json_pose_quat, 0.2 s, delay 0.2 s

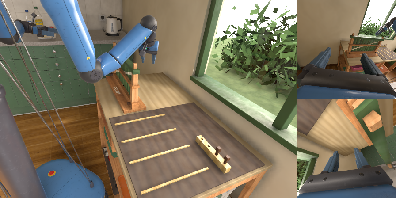R 508 -341 286, 46 17 -87, -34 94 1, 48. L 527 418 319, 54 -83 -14, -84 -55 0, 94. Base. Camera -319 -737 589, 78 35 -52, 45 -89 7
{"right": {"position": [0.508, -0.341, 0.286], "rotation": [0.249, -0.164, 0.953, 0.046], "gripper": 0.048}, "left": {"position": [0.527, 0.418, 0.319], "rotation": [0.313, 0.665, -0.360, 0.575], "gripper": 0.094}, "base": [0.000, 0.000, 0.000]}

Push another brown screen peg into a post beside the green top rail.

{"right": {"position": [0.470, -0.431, 0.265], "rotation": [0.256, -0.076, 0.964, 0.017]}}
